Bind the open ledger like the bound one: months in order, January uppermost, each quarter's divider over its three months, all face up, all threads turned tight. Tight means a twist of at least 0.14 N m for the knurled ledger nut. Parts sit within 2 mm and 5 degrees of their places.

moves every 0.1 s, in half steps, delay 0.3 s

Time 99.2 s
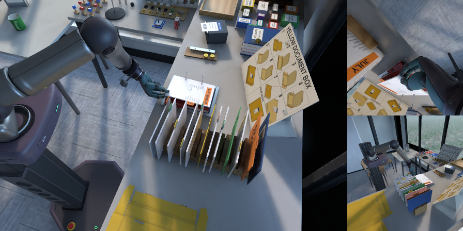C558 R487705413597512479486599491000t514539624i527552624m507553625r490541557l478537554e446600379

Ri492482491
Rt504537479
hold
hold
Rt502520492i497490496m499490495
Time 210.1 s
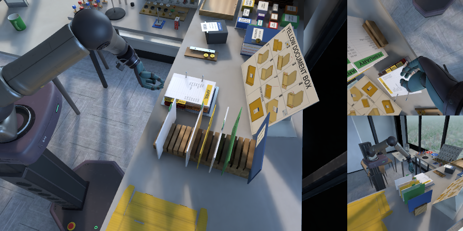C558 R482692415596523484474594477006t515537623i523558625m506559624r490540565l479539559e446590373

R540374440481442474500t499493503m500503502
R541378426480444471500i501504501
R539384414480444468500t500497501
R540394398478446467500
R539402383477448465500
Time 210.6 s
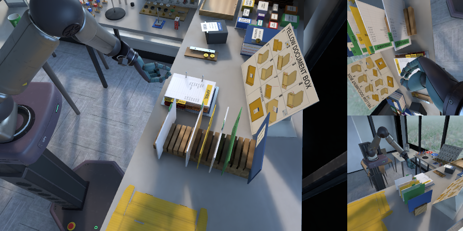C558 R490666409597510520498592461004t515538623i523557625m506558624r490540565l479539559e438568357

R539416369475452464500
R536432358474454463500
R533450348470456460500
R529466344469458459500
R526482340467460458500
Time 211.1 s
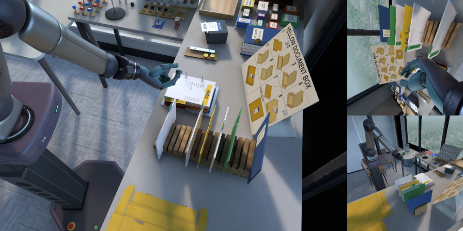C558 R500642387582494557538580453008t515535624i524559625m506559625r490540566l479539560e423551336

R523496338464464459500
R520512338461466460500
R519528340460470459500
R516544345456472461500e516566406
R514558351453474462500e523572420
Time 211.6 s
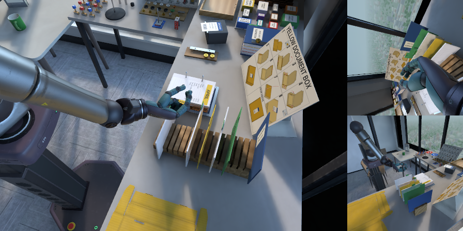C558 R505637360563489577567557453008t515535624i524559625m506559625r490540566l479539560e417553311

R514574363452478463500
R513588376454482467500
R514606398460486473500
R515618422468490480500
R517620457478494486500
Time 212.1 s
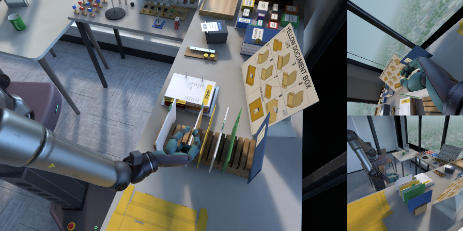C558 R509648326545502589588518456008t515535624i524559625m506559625r490540566l479539560e420566292

R517612487
R515590509
R512562519
R507534516
hold
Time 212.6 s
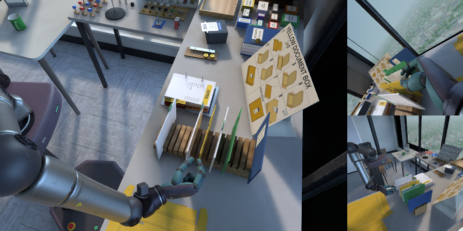C558 R513671314540513591591500460008t515535624i524559625m506559625r490540566l479539560e429586283

R499506506
hold
hold
hold
hold
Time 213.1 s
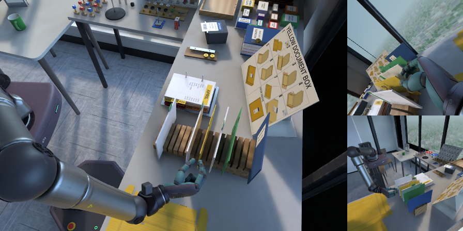C558 R514677317540513590591500459008t515535624i524559625m506559625r490540566l479539560e432594283

hold
hold
R496498502
hold
R498498503498500499500
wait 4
R501500510
R505500519499500502500
R508502529
R509500531
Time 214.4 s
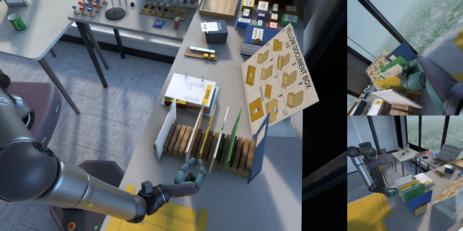C558 R514677317541514590591499459008t515535624i524559625m506559625r490540566l479539560e432594283

R509500531
R508500526
R506498518
hold
hold
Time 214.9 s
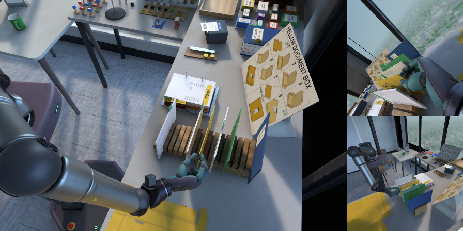C558 R516678322540514590591500459008t515535624i524559625m506559625r490540566l479539560e434594285

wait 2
Rt500505500i500496500m500495500
hold
R498500503t500505500i500496500m500495500
Rt500502500i500495500m500499500
Rt500500499
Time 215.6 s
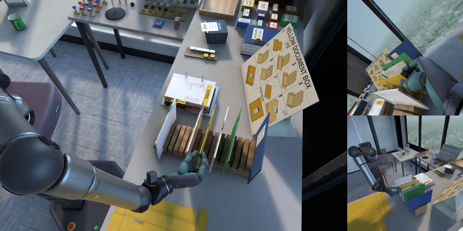C558 R517678324540515590591500459006t515536624i524558625m506558625r490540566l479539560e435594285

Rt502516494i498495497m499492496r500500499l500500499
Rt504530486i496489494m499486492r500500497l501500497
R497498501t505540478i495483491m498481489
Rt505537478i496482491r500500497l501501497
Rt505537479m497481489r500500497
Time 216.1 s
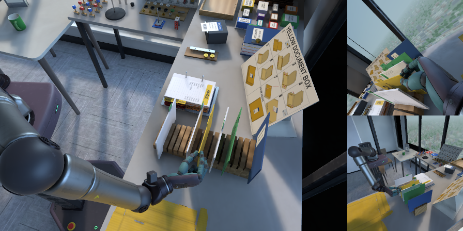C558 R517678324540515590591500459000t515539624i524553625m506554625r490540566l478539559e435594285

Rr500500497l500500498
Rt505536479r500500497l500500498
hold
Rr500501497l500501498
hold
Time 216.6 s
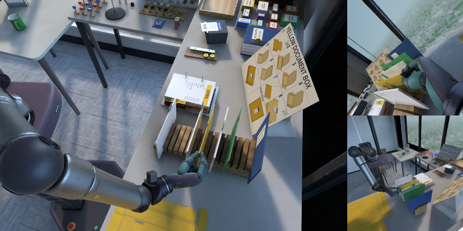C558 R517678324540515590591500459000t515542624i523553625m507554625r490540561l479540555e435594285

Rl502498501
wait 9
R494492494
R492484486
R493462481
R492442483
R493414489
R494392494
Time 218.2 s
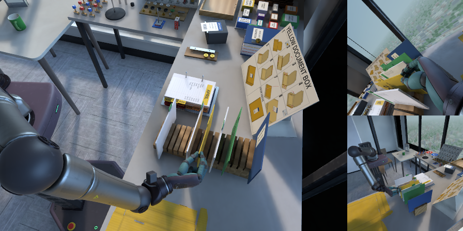C558 R517677323541515590591500459000t515542624i523554625m506554625r491541558l480538554e434593285

R497372498
R498360499503500499500
R499356502504500500500
R499358506508502503500
R498368515514506508500
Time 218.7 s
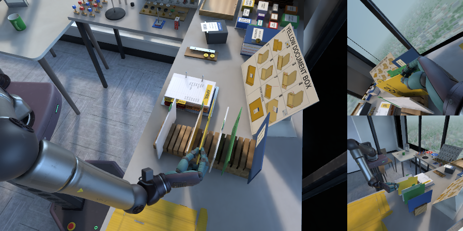C558 R516660321541515590591500459000t515542624i523554625m506554625r491541558l480538554e428579288

R497382524522510514500
R496406537531514519500
R493430550537518520500
R489454559539520524500
R485470566541520525500
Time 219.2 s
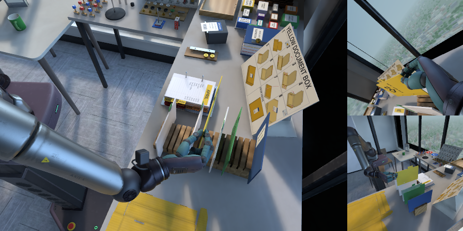C558 R516633322543510590590506457000t515542624i523554625m506554625r491541558l480538554e417559297

R484484572541520525500
R480496577538522526500
R480504582538522526500
R476512584537522528500
R475518586537524528500
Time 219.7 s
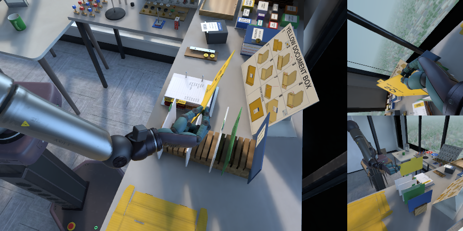C558 R515623333554495584581532450000t515542624i523554625m506554625r491541558l480538554e410550306

R473522585534524528500
R472526586534526528500
R472530586534526528500
R472534591534528528500
R470538590531528529500
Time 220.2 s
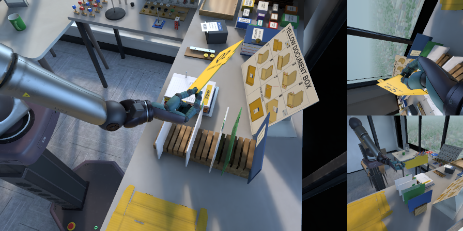C558 R512625350568486572564559451000t515542624i523554625m506554625r491541558l480538554e409546315

R469542592531530529500
R466546592531532529500
R465550594530534528500
R464556596528534527500
R463560597528536527500
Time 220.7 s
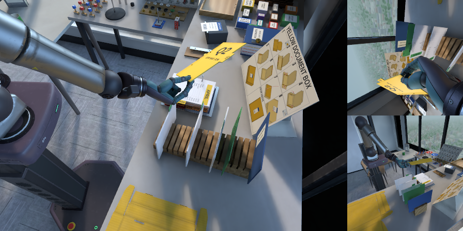C558 R507632367583486554541580457000t515542624i523554625m506554625r491541558l480538554e412545327

R462566599526536526500
R460572600525540525500
R458578599524540522500
R454586596521544520500
R451594594520544517500
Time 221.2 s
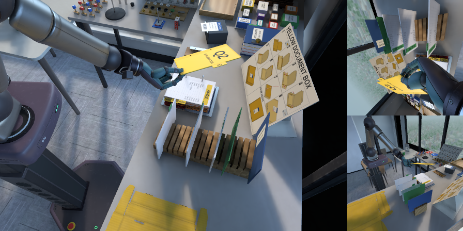C558 R502643386595494530516593468000t515542624i523554625m506554625r491541558l480538554e420549342

R448604588518546513500
R447608578515546509500
R451600564511540505500
R457584546509532501500
R471554527506522499500
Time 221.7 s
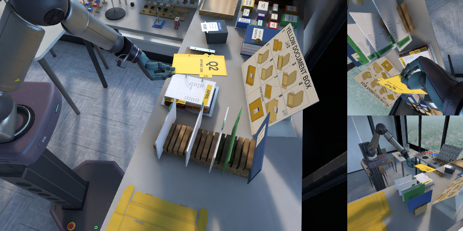C558 R494661405600505501495598481000t515542624i523554625m506554625r491541558l480538554e433563360

R484528511
hold
hold
hold
hold
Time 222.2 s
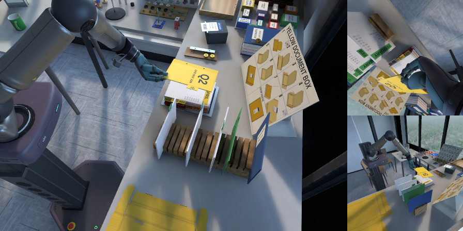C558 R487677414598507480490599488000t515542624i523554625m506554625r491541558l480538554e439578375

hold
hold
R498496496
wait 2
R498498496
hold
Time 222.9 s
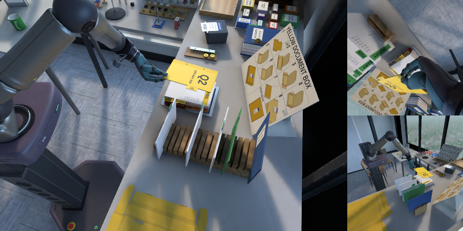C558 R487677414598507479490599488000t515542624i523554625m506554625r491541558l480538554e439579375

hold
R500518496500496500500
R503536492500492500500
R503548492
R501544494
R499530497
